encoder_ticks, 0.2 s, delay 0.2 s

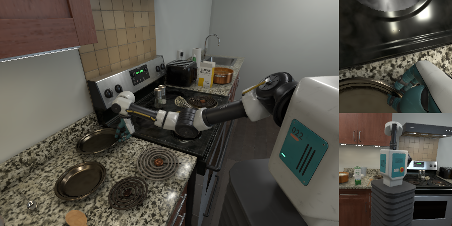R joints 45 29 58 25 -97 155, 574 -503 945, 70 12 -70, -69 -13 -71, 0, tips 15 39 124, 21 51 126, 3 51 123, -13 46 121, -28 49 109. Torso joints 406. Base. Camera 355 242 1494, -6 -87 -49, -100 7 -1
2555,2382,2707,2330,943,3809,0,15,39,124,21,51,126,3,51,123,-13,46,121,-28,49,109,406,0,0,2048

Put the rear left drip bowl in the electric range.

2407,2463,2999,2487,852,3881,0,20,76,102,19,28,114,4,45,120,-12,43,120,-27,48,109,406,0,0,2048
